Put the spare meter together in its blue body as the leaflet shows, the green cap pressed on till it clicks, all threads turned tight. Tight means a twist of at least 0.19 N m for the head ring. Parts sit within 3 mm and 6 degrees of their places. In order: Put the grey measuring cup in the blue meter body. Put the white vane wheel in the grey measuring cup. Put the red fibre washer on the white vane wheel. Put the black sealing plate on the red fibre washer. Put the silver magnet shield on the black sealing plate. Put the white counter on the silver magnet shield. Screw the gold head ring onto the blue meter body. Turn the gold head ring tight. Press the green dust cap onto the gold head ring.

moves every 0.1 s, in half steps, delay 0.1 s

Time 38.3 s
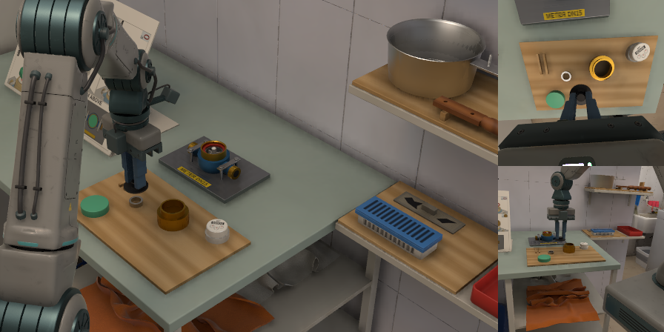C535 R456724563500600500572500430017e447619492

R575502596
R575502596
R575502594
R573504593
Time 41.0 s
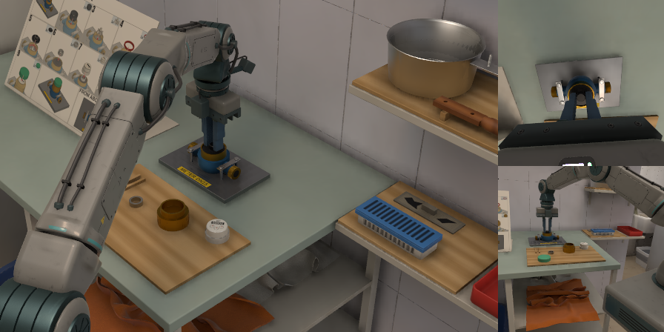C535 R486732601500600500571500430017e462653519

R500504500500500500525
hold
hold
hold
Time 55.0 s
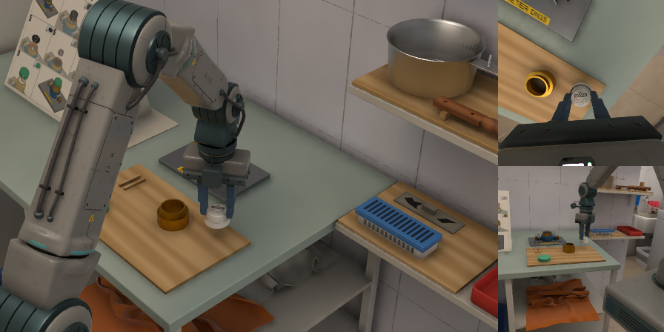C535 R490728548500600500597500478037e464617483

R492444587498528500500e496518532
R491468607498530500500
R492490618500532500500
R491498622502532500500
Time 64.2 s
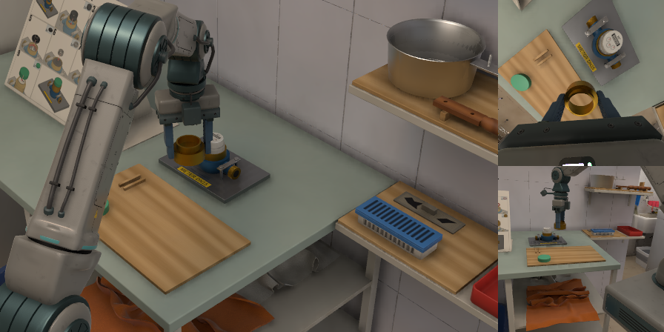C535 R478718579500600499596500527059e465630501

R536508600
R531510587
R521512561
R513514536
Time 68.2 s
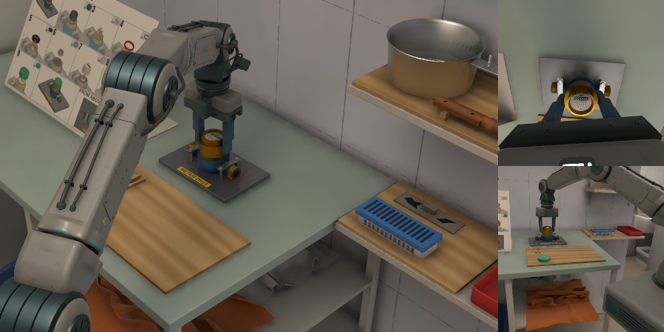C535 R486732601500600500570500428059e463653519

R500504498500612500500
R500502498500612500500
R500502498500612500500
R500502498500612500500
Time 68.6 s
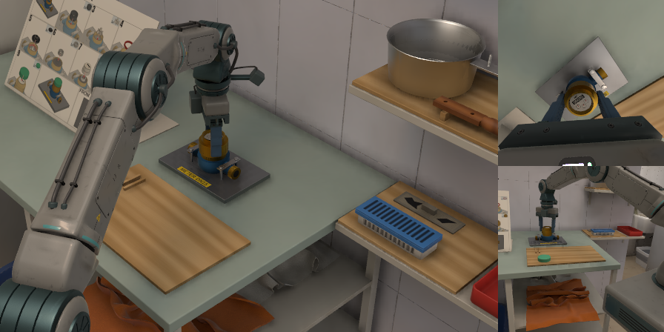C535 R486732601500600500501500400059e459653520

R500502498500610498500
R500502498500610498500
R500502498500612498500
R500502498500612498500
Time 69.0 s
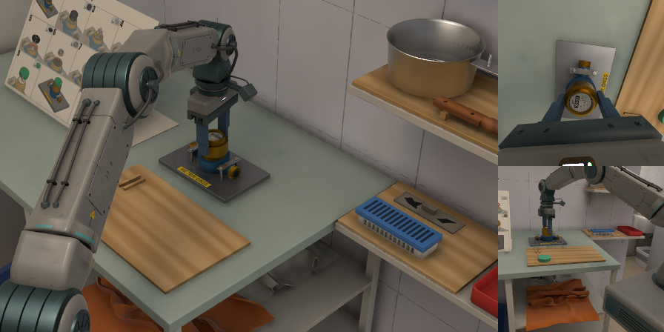C535 R486732601499600500432500427059e455654521

R500502498500612498500
R500502498500610498500
R501502496500604498500
R501502496500590498500
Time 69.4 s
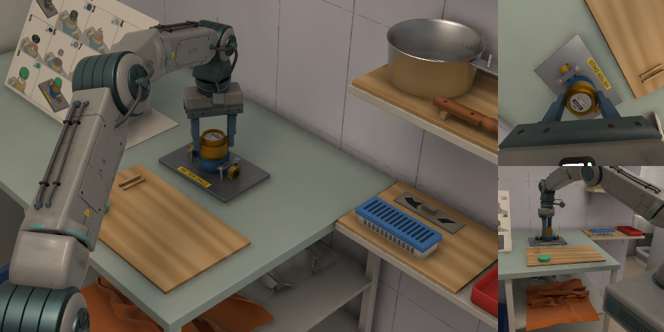C535 R486732601499600500400499492059e452655522

R501502496499558498500
hold
R501502496499506498500
hold
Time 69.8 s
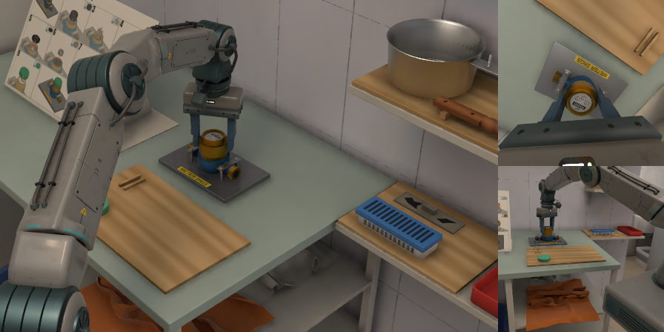C535 R486732601499600501402499518059e451655523

hold
R500498500500500500500
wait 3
R500500500500500500513
hold
hold
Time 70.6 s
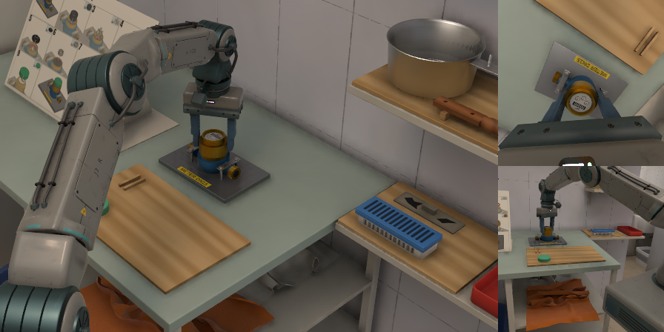C535 R486732601499600501402499518072e451656523

hold
R500500498500494500500
R500502498499480498500
R501502496499458498500
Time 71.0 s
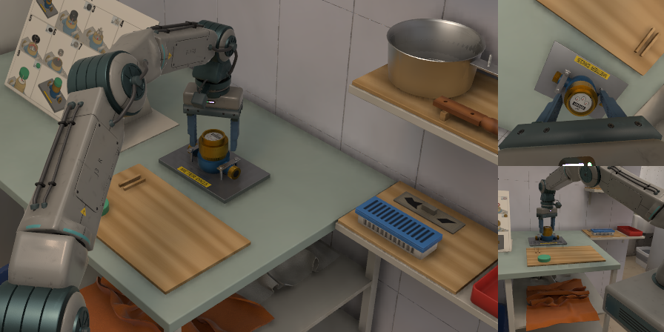C535 R486732601500600500401500513072e451655523

R500502498498424500500
R500500498500398502500
R500500500500386502500
R500500500500384500500
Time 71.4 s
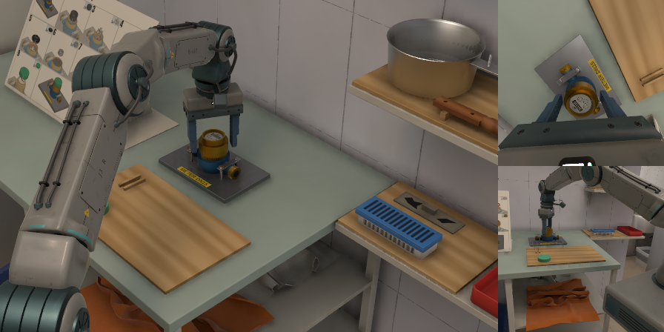C535 R486732601500600500412500453072e453654522

R500500500500384500500
R500500500500384502500
R500500500500384502500
R500500500500384500500
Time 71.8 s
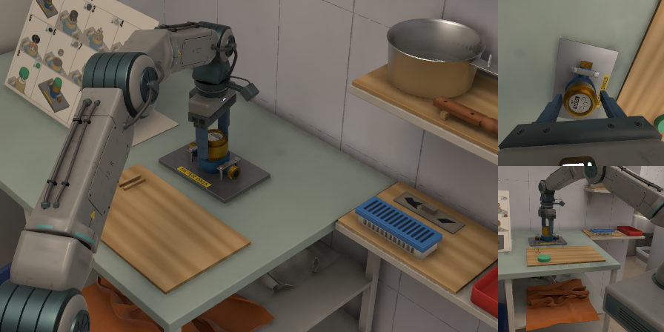C535 R486732601500600500473500404072e457654520

R500500500500386500500
R500498500500386502500
R500500500498384501500
R500500498500384500500
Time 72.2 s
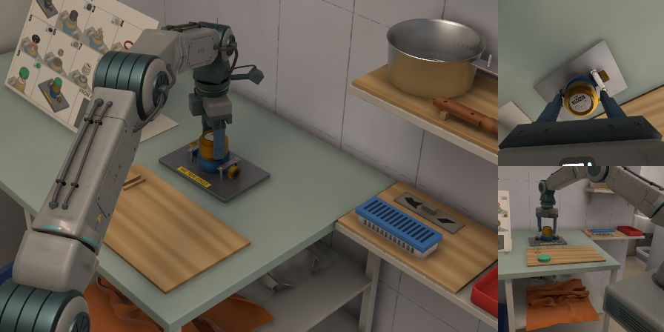C535 R486732601500600500550500413072e461653519

R500500500500384500500
R500498500500384500500
R500500500498384501500
R500500500500384502500
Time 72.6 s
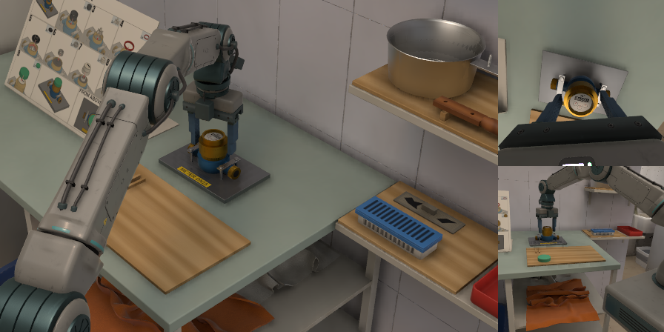C535 R486732601500600500597500475072e465653518

R500500498500384502500
R500500500500384500500
R500500500500384500500
R500500500500386500500
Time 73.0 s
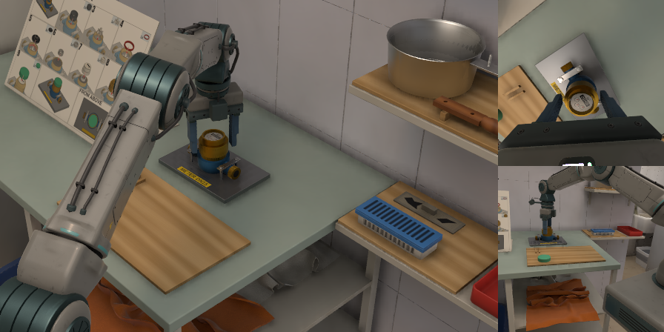C535 R486732601500600500585500552072e469654517

R500502498500386500500
R498502500500384500500
R500500500500384502500
R502498500500388502500
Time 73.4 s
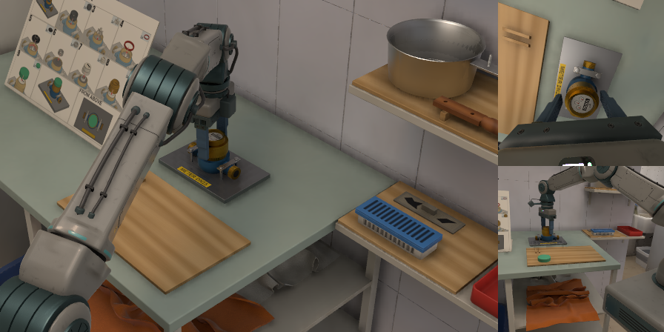C535 R486732601500600500522500598072e473655516

R500498500500398500500
R500500500500420500500
R498502500500456500500
hold
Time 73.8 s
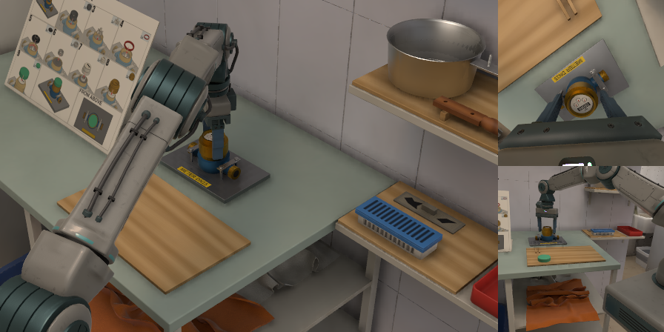C535 R486732601500600500468500595072e475656515

R500500500
hold
R500500500500500500478
hold
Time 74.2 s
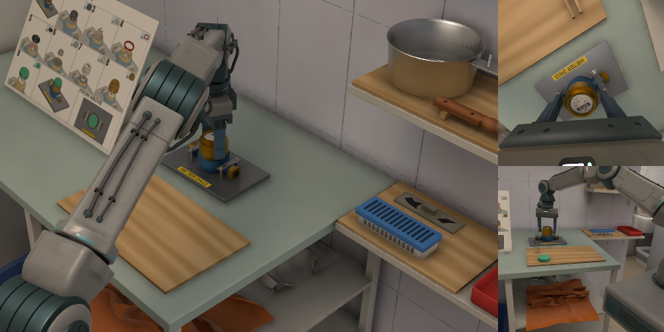C535 R486732601500600500467500594070e475656515

hold
hold
R500498500500502500500
R500498500500526500500
R500500500500556500500
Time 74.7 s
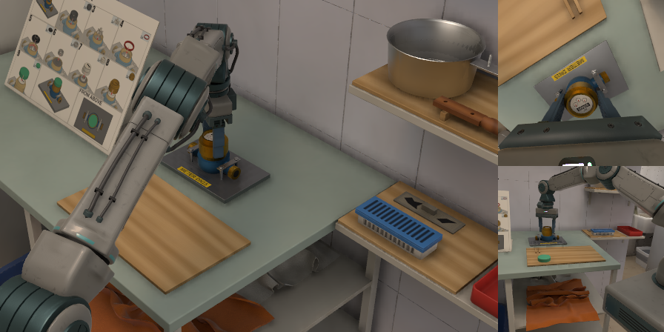C535 R486732601500600500472500596059e475656515

R500500498500588500500
R500500498500608500500
R500500498500618498500
R500500498500622498500
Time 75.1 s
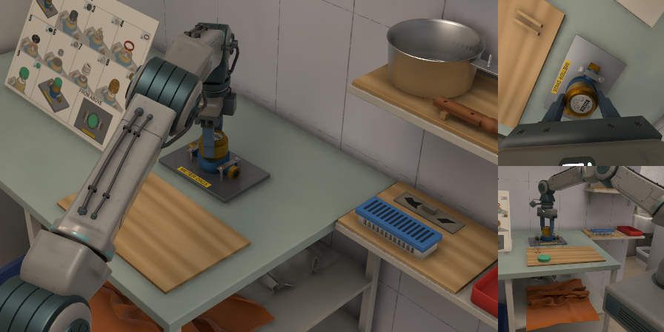C535 R486733601500600500539500592059e472655516

R500498498500622498500
R500498498500622498500
R500498498500622498500
R501498496500622498500
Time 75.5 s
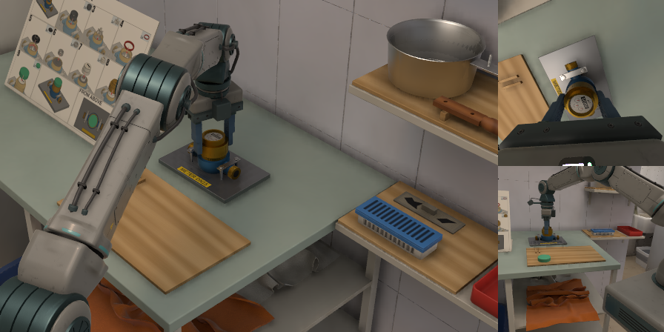C535 R486733601499600500595501532059e468654517

R501498496500622498500
R499498496500622498500
R499498496499622498500
R499498496499622498500
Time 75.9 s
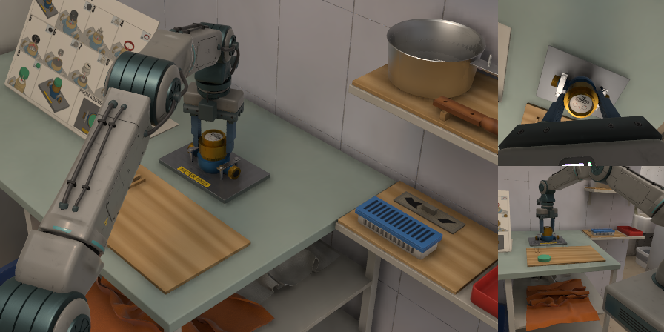C535 R486733601499600501587501451059e464653518

R499498496499622498500
R499498496499620498500
R499498496499620498500
R499498498498622500500
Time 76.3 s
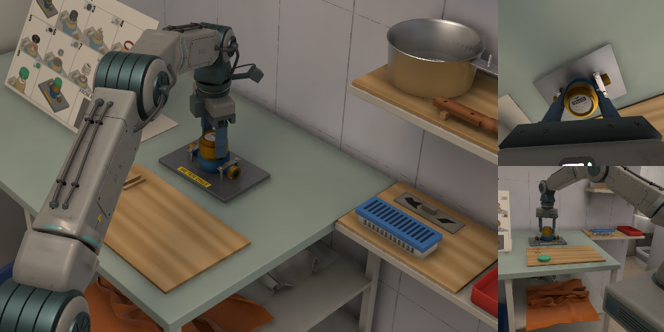C535 R486733601500600501522501403059e459653520

R499498498498622500500
R499498498498622500500
R499498498498622500500
R499498498498622500500
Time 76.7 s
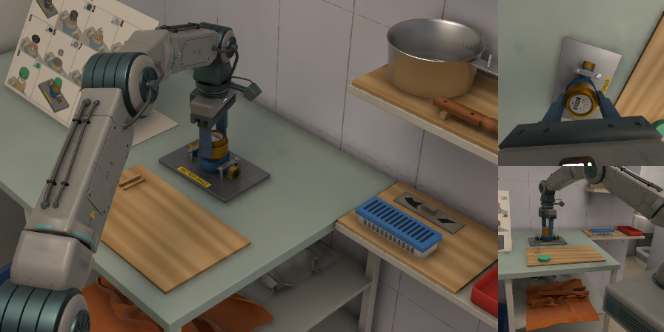C535 R486733601500600501442500419059e455654521

R499498498498620500500
R500498498498620500500
R500498498500616500500
R500498500500606500500
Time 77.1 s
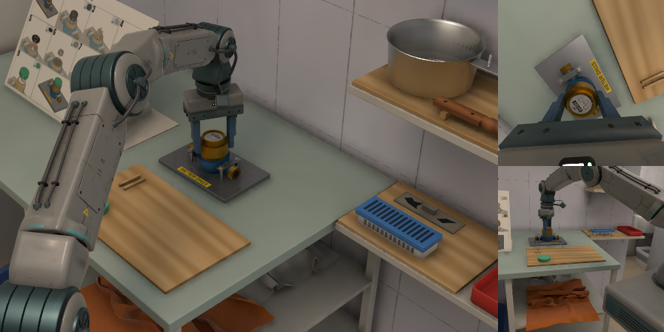C535 R486733601500600500401500487059e451655522

R500496500500572498500
hold
hold
R500496500500500500500
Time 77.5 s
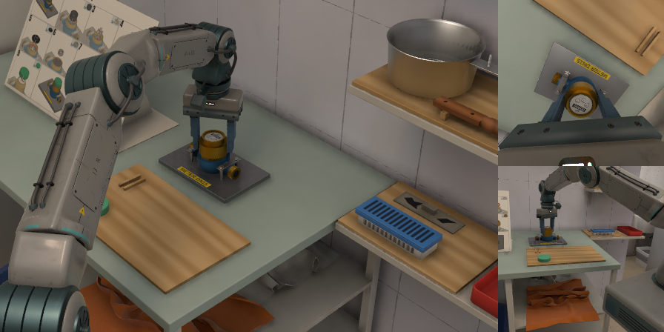C535 R486733601499600500402499519059e450656523

hold
hold
R500496500500500500513
hold
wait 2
